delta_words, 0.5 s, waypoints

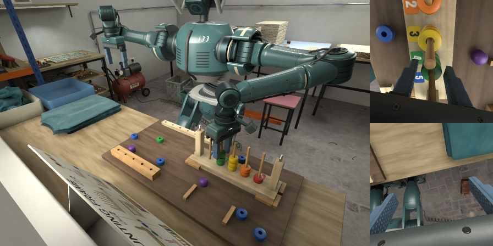R -330 248 968, 0 100 0, -79 0 61, 110. L 112 438 519, 0 100 0, -79 0 -61, 40. Base. Camera 530, -1 52 85, 100 3 0

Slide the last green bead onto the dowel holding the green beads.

R right 0 L left 35 up 71 away 25 tipaway 0 open 5 B500500500
